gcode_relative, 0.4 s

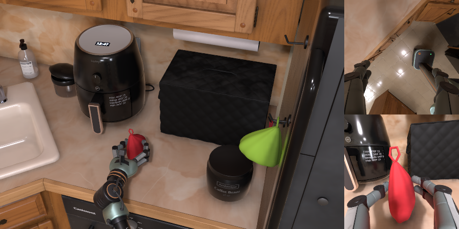R 700 -440 68, 73 -69 -4, -69 -73 -1, 47, tips 0 -33 145, 12 28 147, -12 34 147. L 324 498 386, 0 0 -100, 0 -100 0, 126, tips 0 75 145, 12 -74 147, -12 -74 147. Camera -225 -90 1027, 68 -36 -64, -47 -88 0

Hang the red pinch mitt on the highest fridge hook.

T1 G91 G1 X-0.2 Y0.1 Z14.5 A0.0 B0.0 C0.0 S28.5
T1 M100 (thumb) 0.0 3.4 -1.0
T1 M100 (index) 0.0 -4.7 -1.3
T1 M100 (middle) 0.0 -3.5 -0.2
